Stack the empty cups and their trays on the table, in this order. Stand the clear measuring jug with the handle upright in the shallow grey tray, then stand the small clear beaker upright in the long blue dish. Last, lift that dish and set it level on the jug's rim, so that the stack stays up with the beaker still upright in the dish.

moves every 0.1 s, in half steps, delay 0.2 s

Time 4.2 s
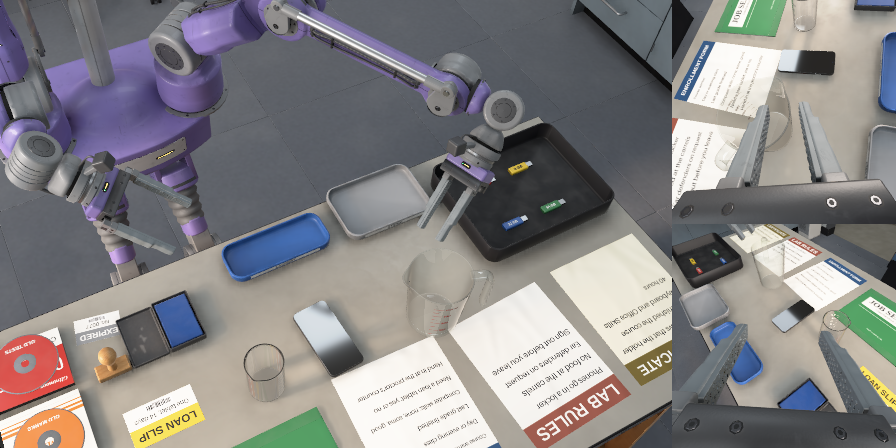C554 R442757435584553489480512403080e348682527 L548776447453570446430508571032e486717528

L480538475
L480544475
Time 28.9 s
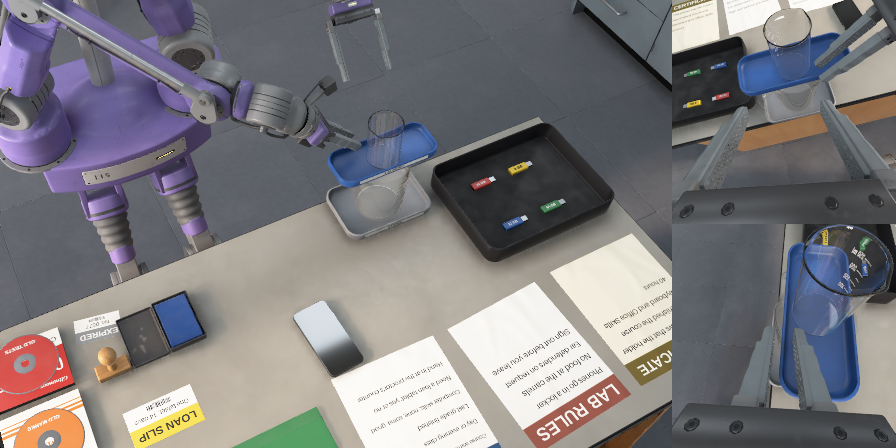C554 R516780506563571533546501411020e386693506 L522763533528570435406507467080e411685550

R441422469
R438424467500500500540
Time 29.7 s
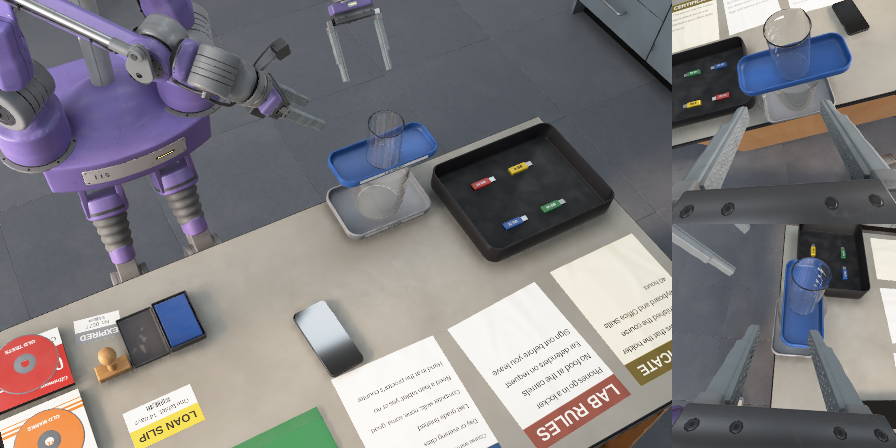C554 R495751496562571533546501411060e361684511 L522763533528570435406507467080e411685550

hold
hold
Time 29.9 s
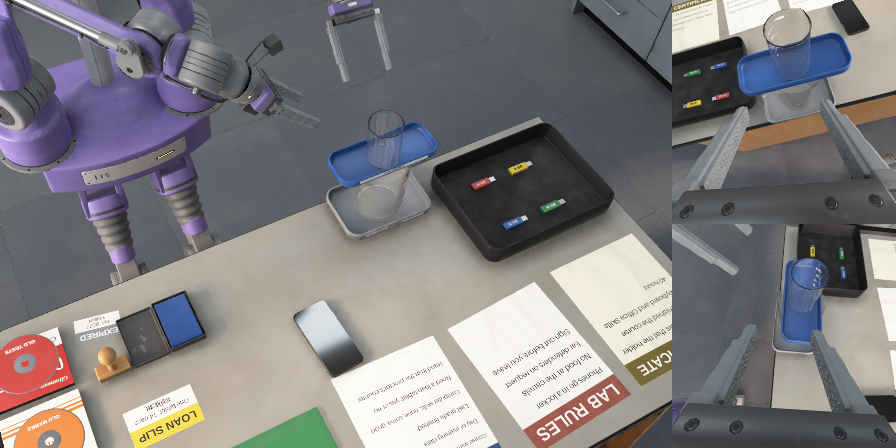C554 R493748495562571533546501411060e359684512 L522763533528570435406507467080e411685550

hold
hold
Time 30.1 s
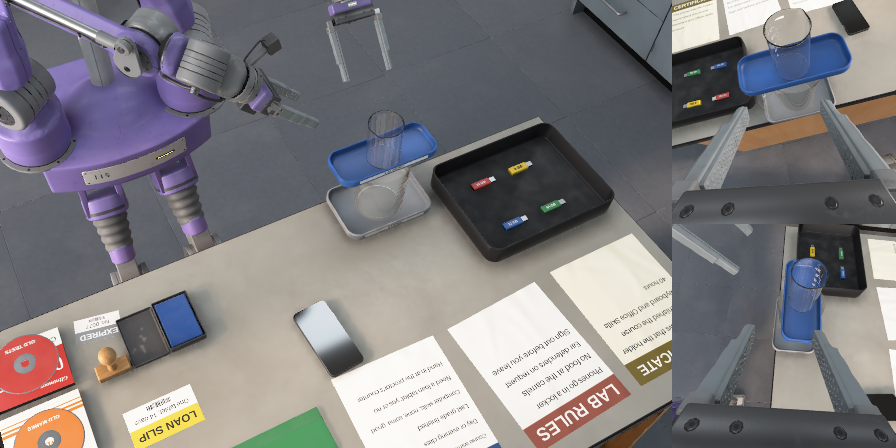C554 R492748494562571533546501411071e358684512 L522763533528570435406507467080e411685550

hold
hold
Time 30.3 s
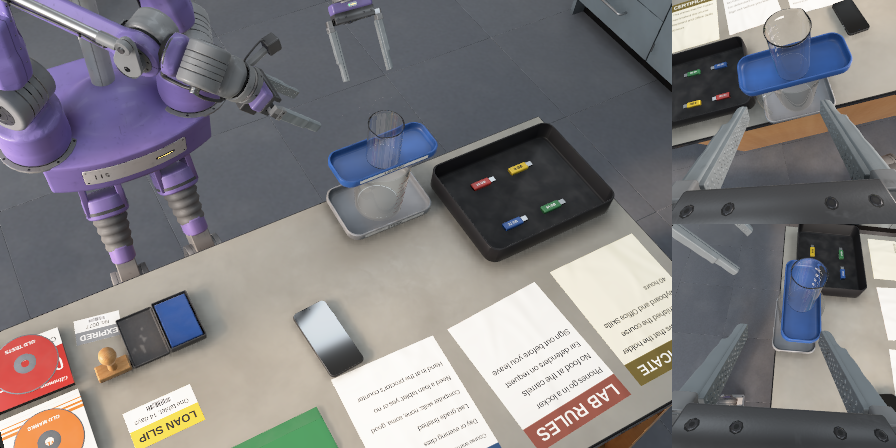C554 R492748494562571533546501411080e359684512 L522763533528570435406507467080e411685550

hold
hold
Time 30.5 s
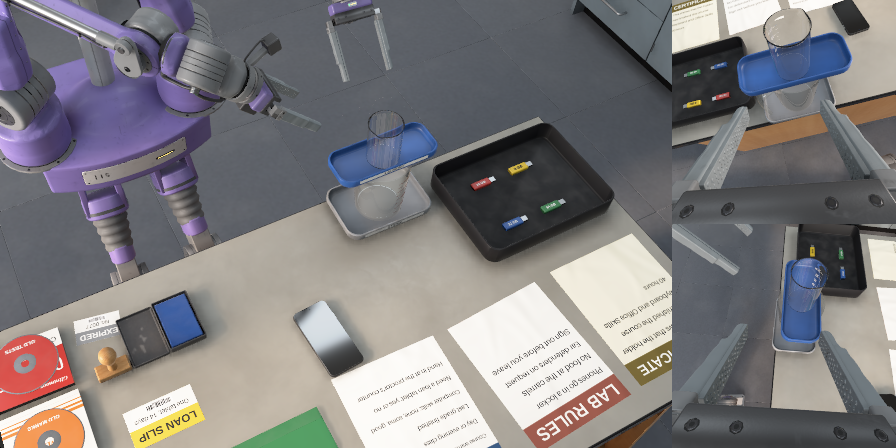C554 R492748494562571533546501411080e359684512 L522763533528570435406507467080e411685550

hold
hold
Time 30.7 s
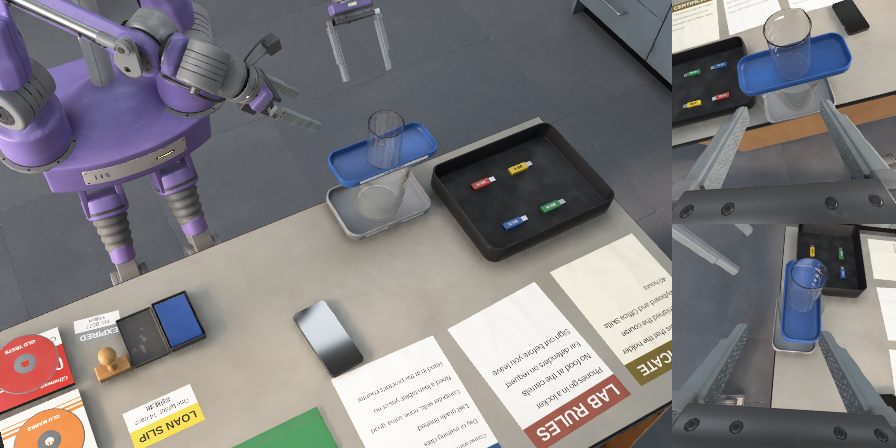C554 R492748494562571533546501411080e359684512 L522763533528570435406507467080e411685550

hold
hold
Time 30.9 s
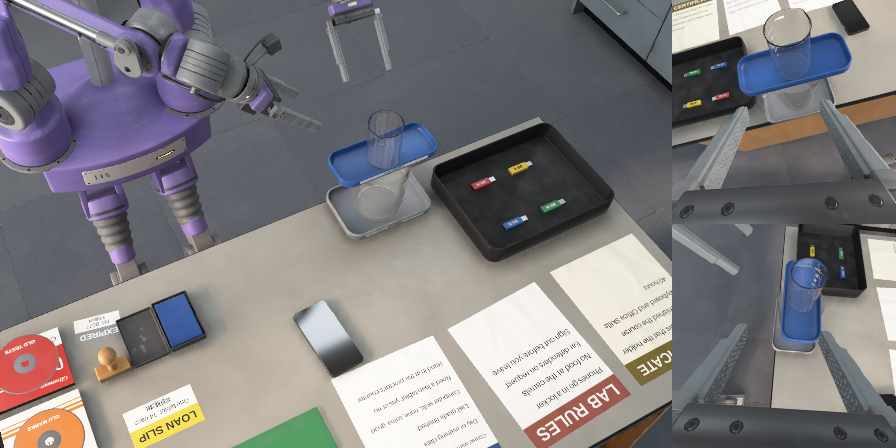C554 R492748494562571533546501411080e359684512 L522763533528570435406507467080e411685550

done
